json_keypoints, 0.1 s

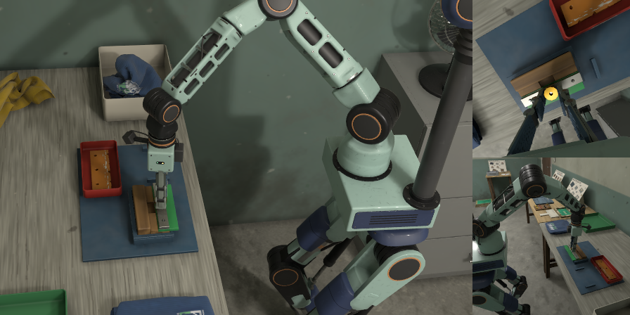R 530 -3 81, -1 -1 -100, -13 -99 1, 29. Base. Camera 627 1343 1365, -15 -75 -65, -99 13 8
{"arm": {"points": [531.6, -1.8, 201.4, 533.7, 21.3, 81.2, 527.3, -27.0, 81.7]}, "base": [0.0, 0.0, 0.000]}

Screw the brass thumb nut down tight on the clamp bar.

{"arm": {"points": [531.6, -1.9, 201.3, 533.8, 16.8, 81.2, 527.2, -22.5, 81.5]}, "base": [-0.2, 0.0, 0.000]}
